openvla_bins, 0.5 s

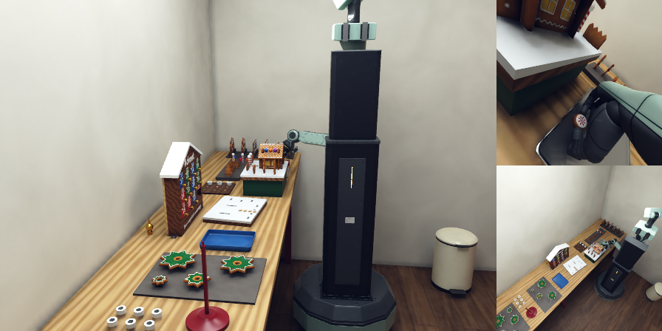R 150 62 2528, 2 96 28, -100 4 -7, 17, tips 22 31 128, 23 82 129, 8 52 87, -13 49 77. Base. Camera 1611, -2 -96 -28

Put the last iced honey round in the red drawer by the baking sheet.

128 128 128 128 128 128 30 128 129 128 128 128 128 129 129 124 128 129 124 128 128 128
